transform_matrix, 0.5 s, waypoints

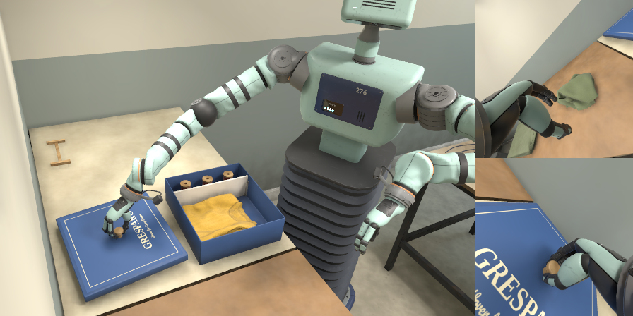R 617 -421 55, 0 0 -100, 95 -32 0, 12, tips 12 26 104, 18 51 105, 3 50 105. L 452 216 272, 14 -3 -99, -97 20 -14, 49, tips 12 -9 105, 18 -70 105, 3 -70 105. Base. Camera 1210 282 923, -73 -41 -55, -53 84 8
right matrix: 0.315 0.949 0.001 0.617 0.949 -0.315 0.005 -0.421 0.005 0.000 -1.000 0.055; gripper: 0.012; thumb: 0.012 0.026 0.104; index: 0.018 0.051 0.105; middle: 0.003 0.050 0.105
left matrix: -0.200 -0.970 0.137 0.452 -0.980 0.198 -0.029 0.216 0.001 -0.140 -0.990 0.272; gripper: 0.049; thumb: 0.012 -0.009 0.105; index: 0.018 -0.070 0.105; middle: 0.003 -0.070 0.105
base: 0.000 0.000 0.000

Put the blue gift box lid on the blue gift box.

right matrix: 0.318 0.948 0.005 0.617 0.948 -0.318 0.002 -0.421 0.004 0.004 -1.000 0.061; gripper: 0.000; thumb: 0.013 0.037 0.101; index: 0.018 0.043 0.103; middle: 0.004 0.046 0.103
left matrix: -0.200 -0.970 0.137 0.452 -0.980 0.197 -0.030 0.216 0.002 -0.140 -0.990 0.272; thumb: 0.013 -0.008 0.105
